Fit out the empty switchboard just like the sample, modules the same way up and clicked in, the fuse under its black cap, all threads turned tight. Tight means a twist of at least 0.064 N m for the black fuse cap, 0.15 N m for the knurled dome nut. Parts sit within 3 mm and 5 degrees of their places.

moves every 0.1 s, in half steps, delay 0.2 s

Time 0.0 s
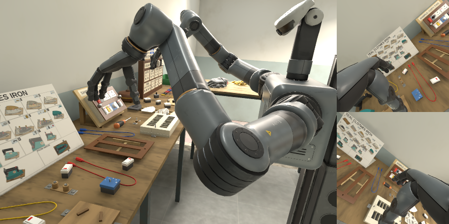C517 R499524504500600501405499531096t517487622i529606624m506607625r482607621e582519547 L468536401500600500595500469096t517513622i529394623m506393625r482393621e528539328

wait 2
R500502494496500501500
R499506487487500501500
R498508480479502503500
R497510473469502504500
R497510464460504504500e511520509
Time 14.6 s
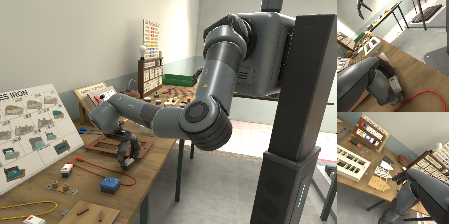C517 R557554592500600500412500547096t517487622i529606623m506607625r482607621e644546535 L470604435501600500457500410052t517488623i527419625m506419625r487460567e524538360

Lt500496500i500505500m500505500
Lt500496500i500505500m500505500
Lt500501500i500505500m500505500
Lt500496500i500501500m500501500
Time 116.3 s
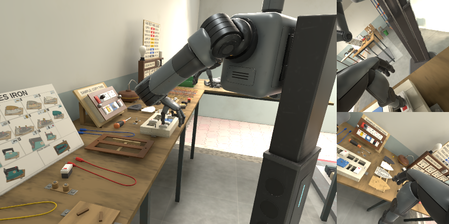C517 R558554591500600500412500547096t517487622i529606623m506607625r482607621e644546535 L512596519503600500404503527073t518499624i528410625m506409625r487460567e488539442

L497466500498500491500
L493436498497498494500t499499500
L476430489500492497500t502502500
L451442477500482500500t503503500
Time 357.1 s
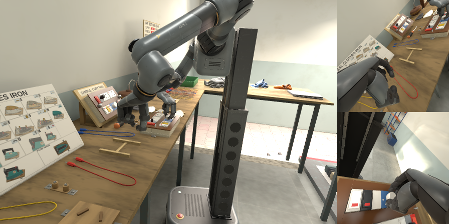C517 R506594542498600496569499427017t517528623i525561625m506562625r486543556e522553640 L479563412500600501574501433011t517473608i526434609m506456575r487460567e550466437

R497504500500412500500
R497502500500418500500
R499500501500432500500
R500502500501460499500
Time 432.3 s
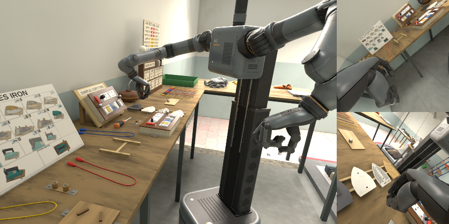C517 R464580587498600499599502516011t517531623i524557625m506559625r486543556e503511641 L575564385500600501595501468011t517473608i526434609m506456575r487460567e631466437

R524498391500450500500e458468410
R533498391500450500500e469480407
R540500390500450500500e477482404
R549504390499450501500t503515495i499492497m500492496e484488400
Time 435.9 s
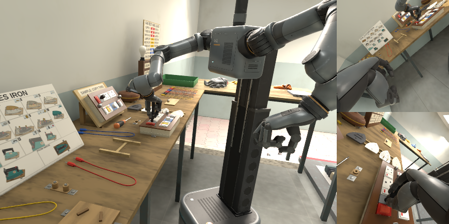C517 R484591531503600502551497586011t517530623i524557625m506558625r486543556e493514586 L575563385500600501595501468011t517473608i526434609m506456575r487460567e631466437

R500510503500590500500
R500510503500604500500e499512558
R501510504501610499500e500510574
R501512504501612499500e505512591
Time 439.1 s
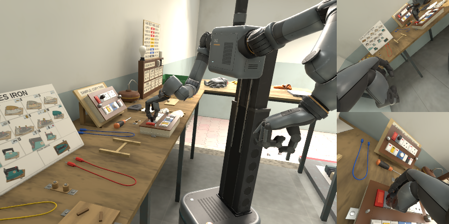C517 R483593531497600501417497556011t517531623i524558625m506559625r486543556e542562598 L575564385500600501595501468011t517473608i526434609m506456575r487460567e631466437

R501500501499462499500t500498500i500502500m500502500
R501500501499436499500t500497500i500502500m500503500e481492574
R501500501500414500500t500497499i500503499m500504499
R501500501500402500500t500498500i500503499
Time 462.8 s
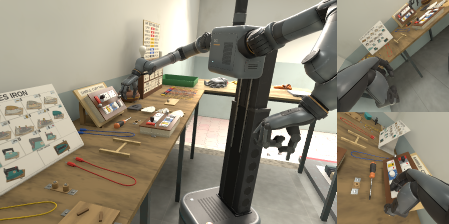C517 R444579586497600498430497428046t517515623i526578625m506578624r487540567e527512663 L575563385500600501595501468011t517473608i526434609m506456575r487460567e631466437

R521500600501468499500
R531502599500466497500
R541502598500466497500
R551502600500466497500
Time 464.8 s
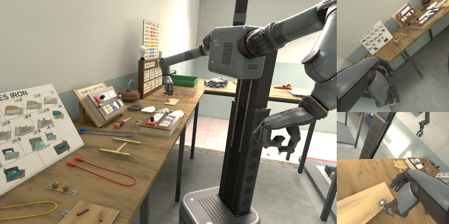C517 R506593678499600500527500404046t517515623i526578625m506578624r487540567e571506675 L575563385500600501595501468011t517473608i526434609m506456575r487460567e631466437

hold
hold
R500506500t500504500i500496500m500497500
R500514500t500505500i500495500m500495500
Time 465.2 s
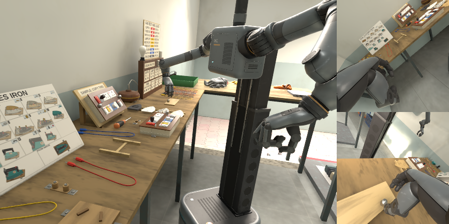C517 R506594678499600500527501404046t517515623i526578625m506578624r487540567e571507675 L575563385500600501595501468011t517473608i526434609m506456575r487460567e631466437

R499524501
R499534501t500504500i500495500m500496500e486514497
R496538501t500504500i500495500m500496500
R496536501i500495500m500496500
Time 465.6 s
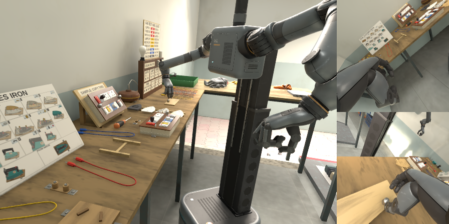C517 R506598678499600500527501404037t517520623i526573625m506573624r487540567e570509675 L575563385500600501595501468011t517473608i526434609m506456575r487460567e631466437

R500526500t500504500i500495500m500496500
R500514500t500504500i500495500m500496500
Rt500504500i500495500m500496500
R500500500t500504500i500495500m500496500
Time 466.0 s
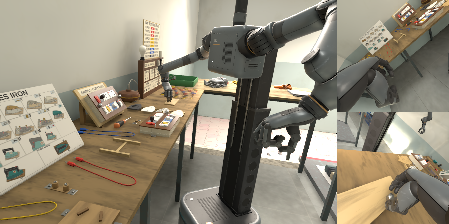C517 R506605678499600500527500404027t517524623i525567625m506569624r487540567e567513674 L575563385500600501595501468011t517473608i526434609m506456575r487460567e631466437

Rt500504500i500495500m500496500
Rt500504500i500495500m500496500
Rt500504500i500495500m500496500
Rt500504500i499495500m500496500
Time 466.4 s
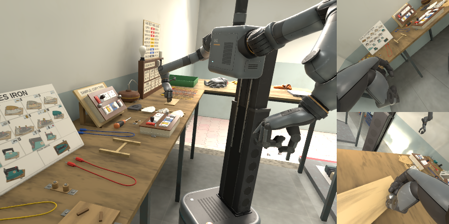C517 R506605678499600500527501404018t517528624i525561625m506564624r487540567e566513674 L575563385500600501595501468011t517473608i526434609m506456575r487460567e631466437

Rt500499500i500499500m500496500
Rm500495500
Rt500507498i500496498m500499499
R500498500t501514496i499493498m500497498r500500497
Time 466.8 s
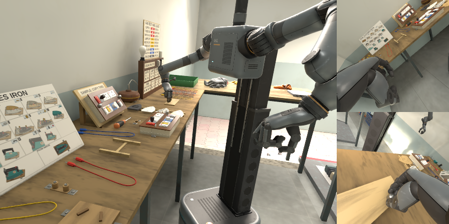C517 R506605678499600500527501404014t517529624i525558625m506560625r487540567e566513674 L575563385500600501595501468011t517473608i526434609m506456575r487460567e631466437

R500488500t501512497i500495498m500499498
R500472500t501511497i500494498m500497498r500500497
R501448499t501511497i499493498m500496498r500500497
R497428497r500500497
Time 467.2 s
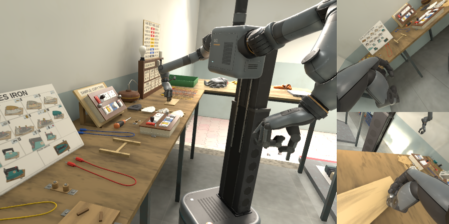C517 R505603678499600500527501404011t517531623i524558625m506560624r487540564e567512674 L575563385500600501595501468011t517473608i526434609m506456575r487460567e631466437

R484418482500494500500t502511497m500495498e504452510
R463418463500484500500t502513497i499492497m500494498r500500497
R436436434499474499500t503515496
R416460409499464499500i499491497r500501497e419486498
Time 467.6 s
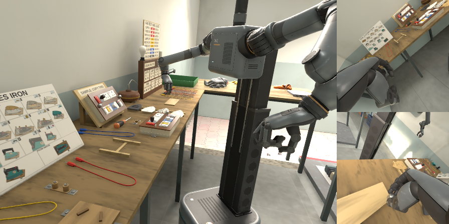C517 R503587675498600501530501405011t516531623i524557625m506560624r487540561e570504676 L575563385500600501595501468011t517473608i526434609m506456575r487460567e631466437

R412482399500460500500m500494497
R417494397500460500500r500501498
R424498396500458500500
R429498397499458501500
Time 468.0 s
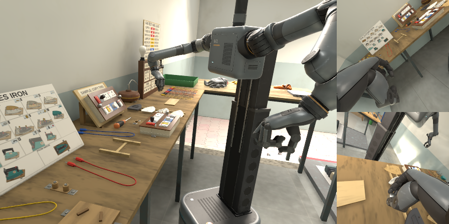C517 R486580655499600501555501416010t517532623i524557625m506560624r487541558e554500675 L575563385500600501595501468011t517473608i526434609m506456575r487460567e631466437

R434498392499456501500r500501499
R437500390499456501500
R444498389499456501500
R452498386499454501500e418520434
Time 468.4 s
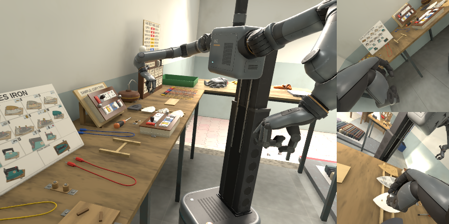C517 R471580631500600500579501439010t517532623i524557625m506560624r487542557e533509667 L575563385500600501595501468011t517473608i526434609m506456575r487460567e631466437

R462498388500454503500e416492436
R468498391500456503500e422486433
R478498393499456501500e431486431
R486498393499456501500e438488427
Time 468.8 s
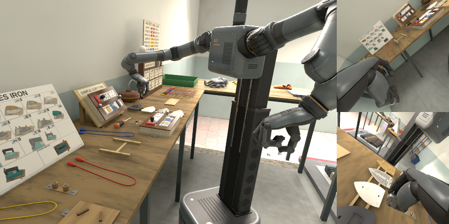C517 R461580607499600500595501470010t517532623i524557625m506560624r486542556e515515652 L575564385500600501595501468011t517473608i526434609m506456575r487460567e631466437

R495500394499456501500e445488425
R500500394500456500500e450482421
R509498394500456500500e452472419
R517498395499456501500e461474419
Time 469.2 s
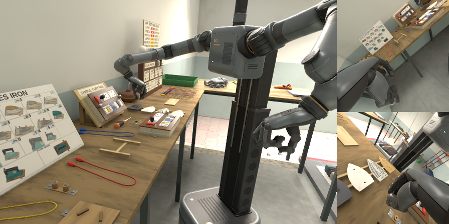C517 R459580583499600499600501504010t517532623i524557625m506560624r486542556e500513636 L575564385500600501595501468011t517473608i526434609m506456575r487460567e631466437

R526498395499454501500e470482417
R533498397500454500500e475482411
R540500398500456500500e483488410
R547500397499456501500e488484410
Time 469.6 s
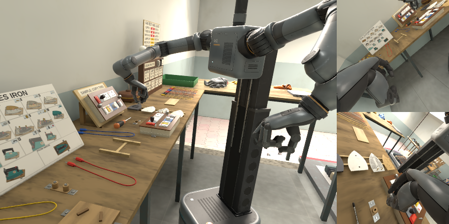C517 R463580559499600499592501539010t517532623i524557625m506560624r486542556e491508617 L575563385500600501595501468011t517473608i526434609m506456575r487460567e631466437

R557500396499456501500e495484409
R562498396499456499500e504490407
R566508404499458499500e510490401
R566520412499460501500e518500410
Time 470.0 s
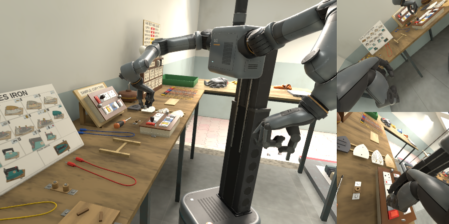C517 R475580536500600499574501567010t517532623i524557625m506560624r486542556e489504596 L575563385500600501595501468011t517473608i526434609m506456575r487460567e631466437

R555534433499470501500e523516427
R539544456500480500500
R519540480500490500500
R506526495
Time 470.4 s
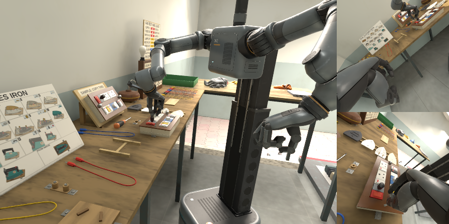C517 R488586518500600499553501585010t517532623i524557625m506560624r486542556e493505577 L575564385500600501595501468011t517473608i526434609m506456575r487460567e631466437

R501514501497500500500t502514496i499491496m500495498
Rt502510497i499493497m500497499
hold
hold
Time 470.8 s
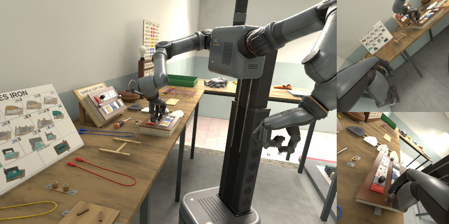C517 R490591517500600499551501586010t517532623i524557625m506560624r486542556e496509573 L575564385500600501595501468011t517473608i526434609m506456575r487460567e631466437

hold
hold
R499498501
Rt501512497
R499500501i499492498m500496499
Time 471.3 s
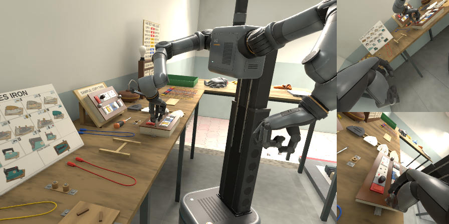C517 R490591517500600498551501586010t517531623i524557625m506560624r486542556e495509573 L575564385500600501595501468011t517473608i526434609m506456575r487460567e631466437

Ri499492497
R500500500m500495498
Rt502513497i499491497
Rt502513496e501512501
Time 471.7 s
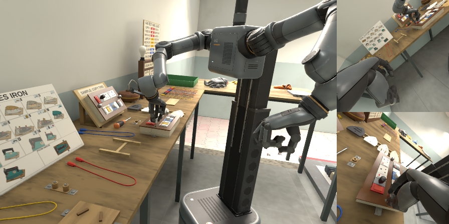C517 R490591517500600498551501586010t516532623i524557625m506560625r486542556e495509573 L575564385500600501595501468011t517473608i526434609m506456575r487460567e631466437

Rt503514496e507534510
Re511548515
Re514550512
Ri499491496e515546508
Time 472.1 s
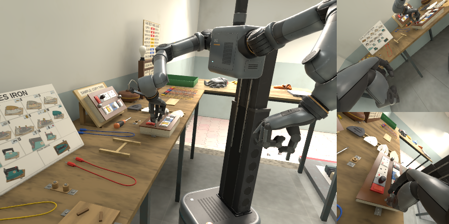C517 R490591517500600499551501586010t517532623i524557625m506560624r486542556e496512574 L575563385500600501595501468011t517473608i526434609m506456575r487460567e631466437

Rt502514496i499490496m500494498
R501500499
Rt502515495
hold
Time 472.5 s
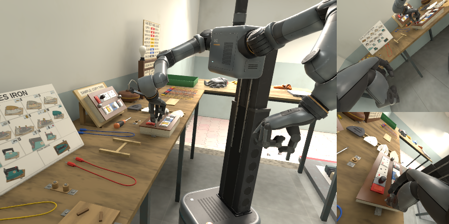C517 R489591517500600499551501586010t517532624i524557625m506560624r486542556e499521577 L575563385500600501595501468011t517473608i526434609m506456575r487460567e631466437

hold
R500502500504498499500
R499504501509498498500
R499504501507500496500e502490482
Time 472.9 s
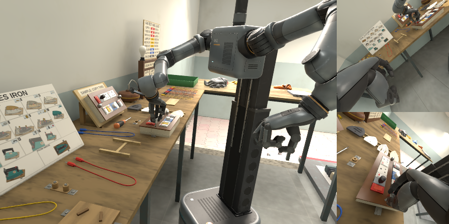C517 R489591517500600499551501586010t517532623i524557625m506560625r486542556e499521576 L575563385500600501595501468011t517473608i526434609m506456575r487460567e631466437

Re496484487
R497500500
R499502501e497490494
R501504501e496488496
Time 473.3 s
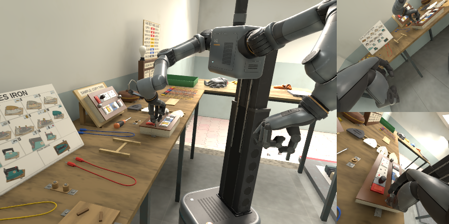C517 R489592517502600503550496586010t517532623i524557625m506560625r486542556e499519573 L575564385500600501595501468011t517473608i526434609m506456575r487460567e631466437

R500506500e497490494
R500508500e499492493
R500506500500504500500e498488491
R501508501500532500500e496492501
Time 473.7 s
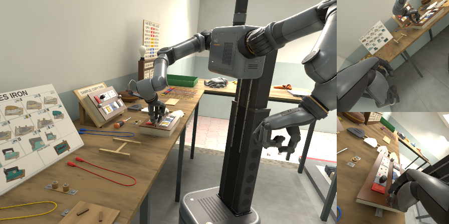C517 R489593517502600503550496586010t517532623i524557625m506560625r486542556e499517572 L575564385500600501595501468011t517473608i526434609m506456575r487460567e631466437

R501508501500564500500e492504518
R500510503500588500500e488514541
R501508504500604500500e482516563
R501506504500610500500e485524587
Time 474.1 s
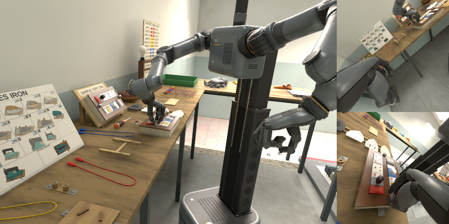C517 R490594517503600502576497565010t517532623i524557625m506560625r486542556e498515573 L575564385500600501595501468011t517473608i526434609m506456575r487460567e631466437

R503508503500610500500
R503508503500610500500
R501506501497612500500
R501504501499612501500e508506621
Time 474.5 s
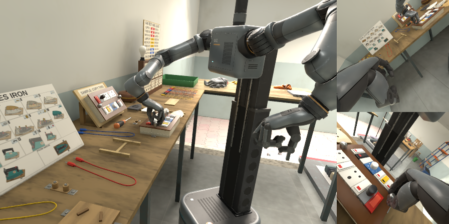C517 R490596517503600500599497489010t516532623i524557625m506560624r486542556e495520590 L575563385500600501595501468011t517473608i526434609m506456575r487460567e631466437

R500504503500610500500
R499506501500598500500
R497506503499588501500
R497506503499584501500
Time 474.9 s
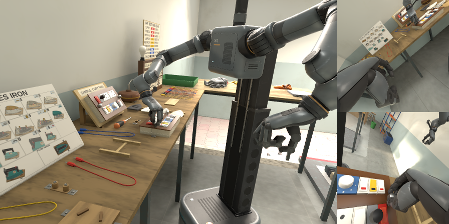C517 R490595517501600497559496419009t516532623i524557625m506560625r486542556e496522614 L575563385500600501595501468011t517473608i526434609m506456575r487460567e631466437

R499506501499582501500
R499506501499580501500t503514496m500493496e565576538
R500506500499588501500
R497506500499598501500
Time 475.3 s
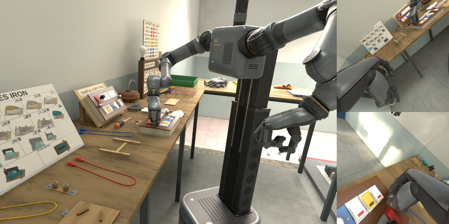C517 R490595516499600495501495400010t516532623i524557625m506560624r486542556e502525627 L576563385500600501595501468011t517473608i526434609m506456575r487460567e631466437

R497504500499606501500
R496504501500610503500t503514496m500494498
R494504503501612504500e581576423
R494504503503612503500
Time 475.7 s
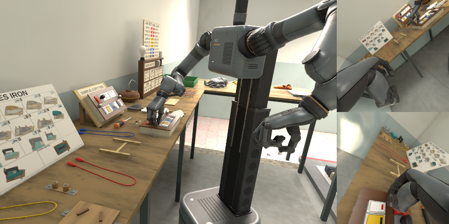C517 R490595516497600495433494426009t517532623i524557625m506559624r486542556e521547627 L575563385500600501595501468011t517473608i526434609m506456575r487460567e631466437

R496504504501604501500
R496504504501592501500e531520409
R497504506501564501500
R498504504503530503500
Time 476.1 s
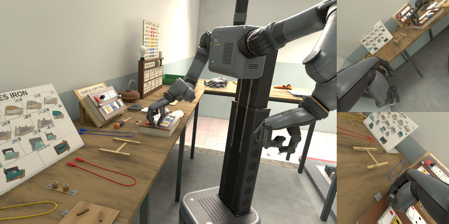C517 R489596516495600498400495496010t517532623i524557625m506559624r486542556e537560608 L576564385500600501595501468011t517473608i526434609m506456575r487460567e631466437

hold
hold
hold
R497504506499496493500t501508498i500495498m500498499
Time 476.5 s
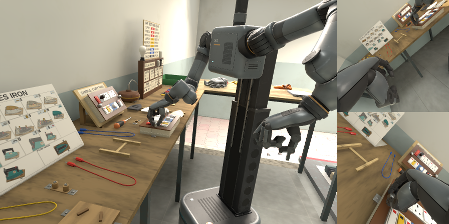C517 R489596516494600500402494517010t517531623i524557625m506559624r486542556e539561599 L575564385500600501595501468011t517473608i526434609m506456575r487460567e631466437

R497502506498490489500t499500500i500499500m500499500
R497498506499490493500t500499500i500501500m500501500
R498496504500484497500t500499500i500502500m500502500e488496519
R498496504501460499500t500499500i500502500m500503500
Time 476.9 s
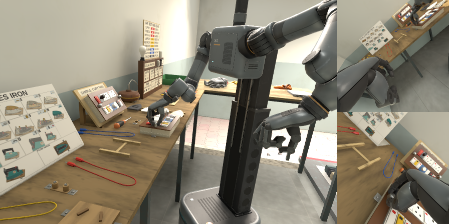C517 R489595516498600499401499512012t517530624i524558625m506559624r486542556e539561600 L575564385500600501595501468011t517473608i526434609m506456575r487460567e631466437

R500498503500432500500t500498500i500503500m500503500
R500498503500408500500t500497499i500504500m500504500e455468590
R500498503500392500500t500497499i500503500
R500498503499386499500t500499500r500500501e428436585
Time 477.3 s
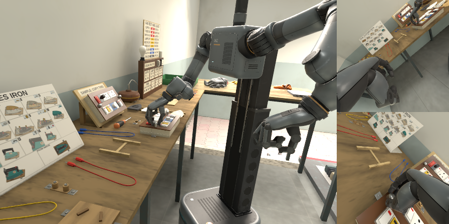C517 R489595516499600499403499474017t517528624i525561625m506562624r486542556e534559609 L575564385500600501595501468011t517473608i526434609m506456575r487460567e631466437

R501498501499386499500t500501500i500504500m500501500r500499505
R500496500499390499500
R500494500497394497500m500501500r500499505
R499496501497398497500t499501500i500501500r500499505
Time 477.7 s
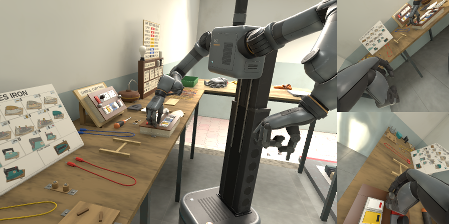C517 R489595517498600500457499410021t517526623i525564625m506565624r487542559e519546626 L575563385500600501595501468011t517473608i526434609m506456575r487460567e631466437

R497496503499402499500r500499505
R499496501499404499500
R500496500500402497500r500500502
R501494499500400497500
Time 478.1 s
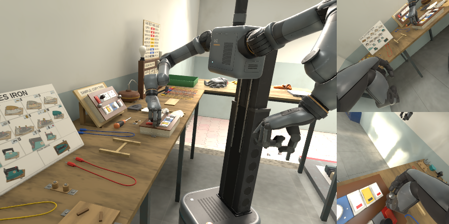C517 R489595517498600500531500405022t517527623i525566625m506566624r487540565e501526625 L575563385500600501595501468011t517473608i526434609m506456575r487460567e631466437

R501494499499392499500
R501496499500386497500
R500496500501384499500
R500496500501384499500e502482390
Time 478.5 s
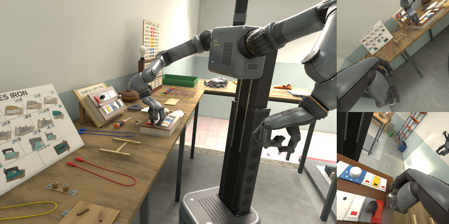C517 R489595517498600498589501454022t517527623i525566625m506566624r487541566e495522608 L575563385500600501595501468011t517473608i526434609m506456575r487460567e631466437

R500498500500386500500
R501498501501388501500
R501502501501400501500e514484433
R500504500503422500500
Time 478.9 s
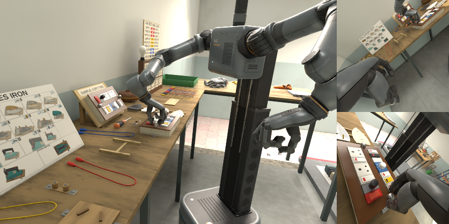C517 R490595517500600497592501539022t517527623i525566625m506566624r487541566e495519585 L575564385500600501595501468011t517473608i526434609m506456575r487460567e631466437

R499504501503456500500
hold
hold
hold
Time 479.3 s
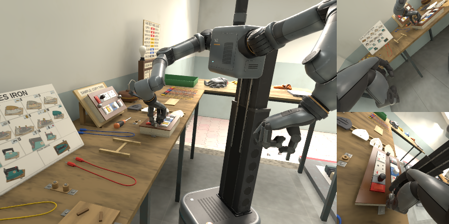C517 R490595517500600499564501577022t516527623i525566625m506566624r487541566e498517575 L575564385500600501595501468011t517473608i526434609m506456575r487460567e631466437

R500500500500502500500t500503501i500496500m500498501
R501500499500506500500t500504501i499494500m500496501
R501500501500508500500t500505500m500496500
R501500501500506500500t500500499i499494500m500494500
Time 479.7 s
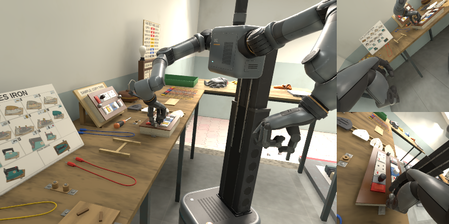C517 R490595517500600499565501576020t516528624i525565625m506565625r487541566e498517575 L575563385500600501595501468011t517473608i526434609m506456575r487460567e631466437

R501502501500506500500t500500499i499494500m500494500
R501500501500508500500i499494500m500495500
R500500500500508500500i500498500m500499500
R500500500500512500500t502513497i500495497m500495497r500500499
